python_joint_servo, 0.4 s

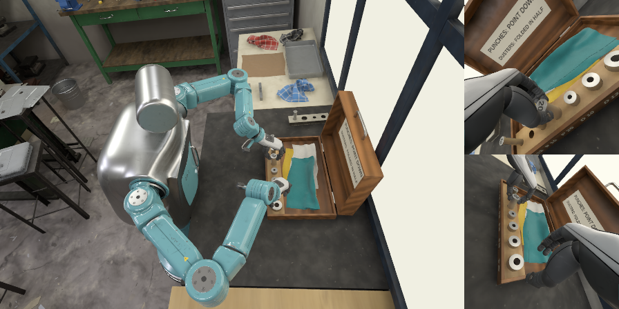R joints 101 50 -88 118 -102 57 -158, 493 -114 133, -1 0 -100, 64 77 0, 51, tips 15 14 125, 21 79 126, 4 80 126. L joints 90 40 -90 127 40 -89 87, 490 125 72, 4 2 -100, -100 0 -4, 17, tips 15 -29 124, 21 -62 125, 5 -62 125. Torso joints 223. Base. Camera 461 -613 1005, -13 63 -77, 99 5 -12
right.servo_j([1.770, 0.867, -1.539, 2.062, -1.785, 0.992, -2.754])
right.gripper.move(0.051)
right.move_thumb(0.015, 0.014, 0.125)
right.move_index(0.021, 0.079, 0.126)
right.move_middle(0.004, 0.080, 0.126)
left.servo_j([1.571, 0.697, -1.565, 2.218, 0.690, -1.551, 1.518])
left.gripper.move(0.017)
left.move_thumb(0.015, -0.029, 0.124)
left.move_index(0.021, -0.062, 0.125)
left.move_middle(0.005, -0.062, 0.125)
torso.move(0.223)
base.move(0.000, 0.000, 0.000)

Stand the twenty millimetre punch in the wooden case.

left.servo_j([1.569, 0.697, -1.566, 2.216, 0.687, -1.550, 1.518])
left.gripper.move(0.020)
left.move_thumb(0.015, -0.028, 0.124)
left.move_index(0.021, -0.063, 0.125)
left.move_middle(0.004, -0.064, 0.125)
